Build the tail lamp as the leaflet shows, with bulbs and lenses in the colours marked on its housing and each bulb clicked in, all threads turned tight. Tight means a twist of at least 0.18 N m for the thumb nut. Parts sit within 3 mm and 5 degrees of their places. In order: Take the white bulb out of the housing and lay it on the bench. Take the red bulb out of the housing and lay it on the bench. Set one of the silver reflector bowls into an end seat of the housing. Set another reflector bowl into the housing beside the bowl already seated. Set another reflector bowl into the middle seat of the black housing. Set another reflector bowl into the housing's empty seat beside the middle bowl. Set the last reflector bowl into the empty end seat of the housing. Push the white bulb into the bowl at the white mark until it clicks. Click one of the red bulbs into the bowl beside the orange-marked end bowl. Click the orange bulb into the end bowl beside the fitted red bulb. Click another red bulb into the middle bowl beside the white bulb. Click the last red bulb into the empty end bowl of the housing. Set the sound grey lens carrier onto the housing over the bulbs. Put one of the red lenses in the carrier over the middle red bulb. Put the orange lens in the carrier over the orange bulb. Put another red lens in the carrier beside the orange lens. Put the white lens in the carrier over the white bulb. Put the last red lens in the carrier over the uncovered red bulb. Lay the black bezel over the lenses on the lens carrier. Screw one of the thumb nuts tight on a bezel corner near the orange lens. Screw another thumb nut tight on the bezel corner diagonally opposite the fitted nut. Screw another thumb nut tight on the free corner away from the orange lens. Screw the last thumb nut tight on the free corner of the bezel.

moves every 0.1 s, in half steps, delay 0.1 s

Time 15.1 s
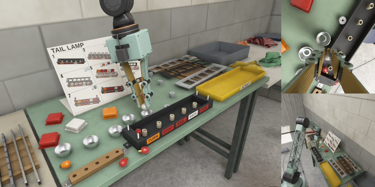C528 R495588408519598492588479456020e571434396

R455510597
R456522594
R460544583
R468562570
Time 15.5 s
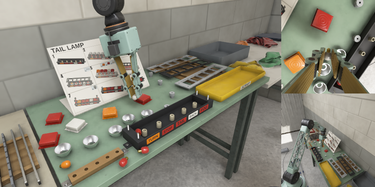C528 R486590425520598493588479456020e563443406

R481564542
R493552518
R500536503
R500524500
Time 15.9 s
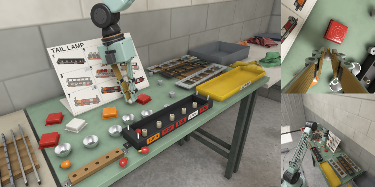C528 R483601432519598493588480456020e558450410

R500512500
hold
hold
hold
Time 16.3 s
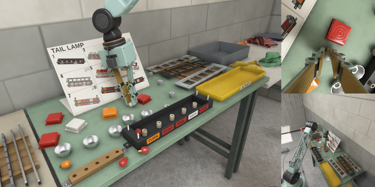C528 R483604432519598494588481456020e557450410

R500500500500502500515
hold
hold
hold
hold
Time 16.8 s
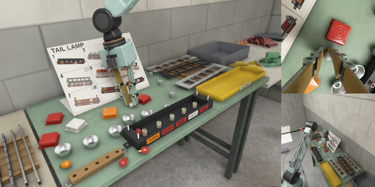C528 R483604432519598494587481455035e557450410

hold
R500488500
R500462500
R503438490500502500503
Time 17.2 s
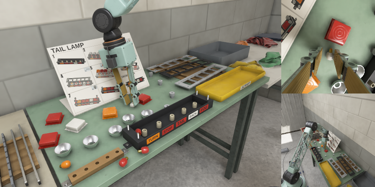C528 R483602432519598494587481455035e559448410

R506428475500510503500
R511440459500518503506
R515456446501524504500
R515478436499526506504
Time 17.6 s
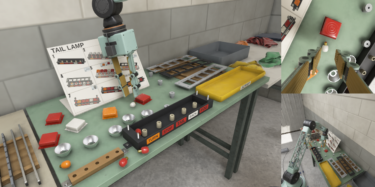C528 R485589427516599493584483448041e567439405

R516490428499528506500
R517498430500530507504
R516500428500532507500
R518498428500530507504
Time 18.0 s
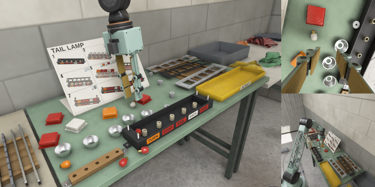C528 R488587412509599492572488431049e574432397

R517500430500530507500
R517500430500530507504
R517500430500530507500
R516500428500530507504
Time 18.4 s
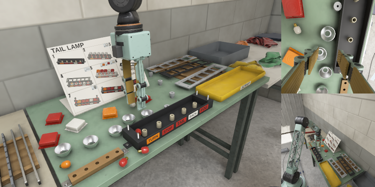C528 R492587397501600492555493417057e581426389

R517502430502530506500
R516512438501526504500
R511528454500520503500
R506532475498512501500
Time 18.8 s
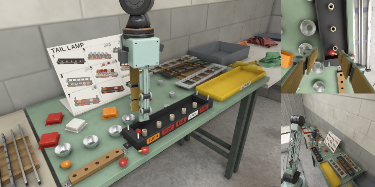C528 R495590383495600495536497407061e584424381

hold
R502504499
hold
hold
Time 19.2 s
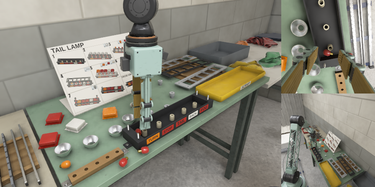C528 R496592382495600495534497406061e583424381

hold
R497480500504496495495
R496464498507492490482
R495468496511486482500
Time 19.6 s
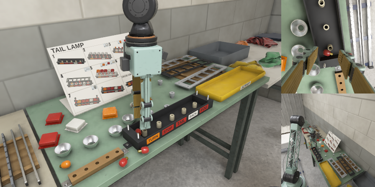C528 R495590381497600496535497407059e583424380

R492488496515484476477
R490502497518482474500
R490502497521480474484
R490500497522480476500
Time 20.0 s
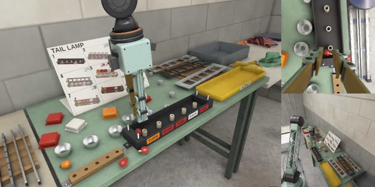C528 R494587381514599508548501412021e574430374

R490502497522480476486
R492504499523480477500
R489510498522480479491
R493526498518486484500
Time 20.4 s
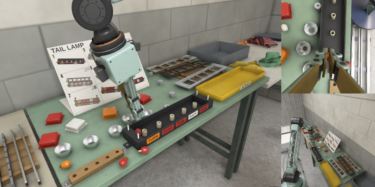C528 R492587380525594523558504419002e564439367

R496542498513490490500
R500534500508494494500
R500516500
R500514500
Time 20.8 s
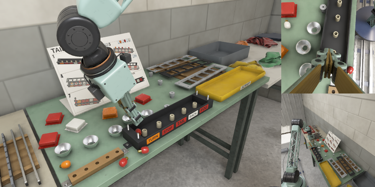C528 R491594380530590532564506423000e558445363

R500524500
R500528500
R500522500
R502512503502500499500
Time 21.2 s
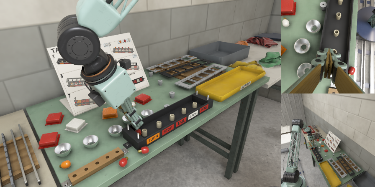C528 R491598380530590532564506423000e556447363

R506504508505500496500
R506500511506500495500
R506500511506500495500
R507500510505500494500
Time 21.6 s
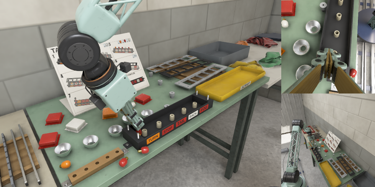C528 R492599382532588535564507423000e554448362

R507502510505500494500
R504502509506500495500
R507502510506500495500
R507502510508500494500
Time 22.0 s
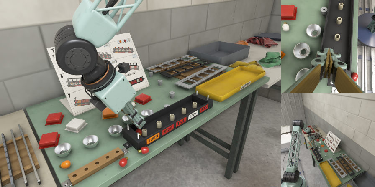C528 R494599383536585538564507424000e552450362

R507500510508500494500
R506500508505500494500
R507498510505500494500
R503500508
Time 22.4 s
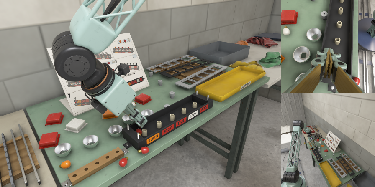C528 R495599385539582542564508424000e551453361

hold
hold
hold
R499492498
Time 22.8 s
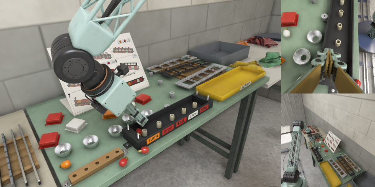C528 R495599386540581543564508424000e550453361

R498478497
R499456498
R500442500500504500510
R500440500498514504507
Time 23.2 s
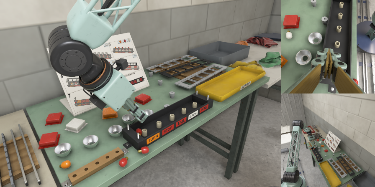C528 R495591386540581542564508423000e553449361

R500452500493524508509
R503474500492532509500
R501490502492536509504
R500500500493536510500
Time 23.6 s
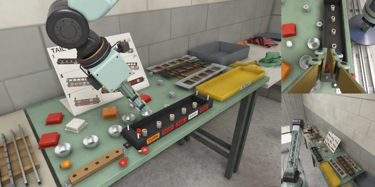C528 R495584386542586530546508412014e557445367

R501502502491536512504
R502500499492536513500
R500500503492536513505
R500500500495536514500
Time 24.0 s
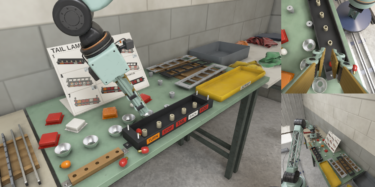C528 R495584386540591514518507402023e560442374

R501500502495536514505
R502500499496536515500
R501498502496536515505
R500500500498534514500
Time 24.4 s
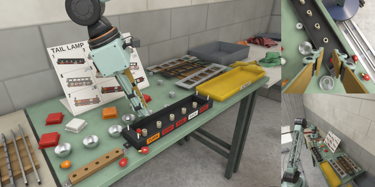C528 R496585386533594504495506400033e565438379

R498500501499534516504
R501500502499536516500
R501496502501536514505
R500500500501534514500
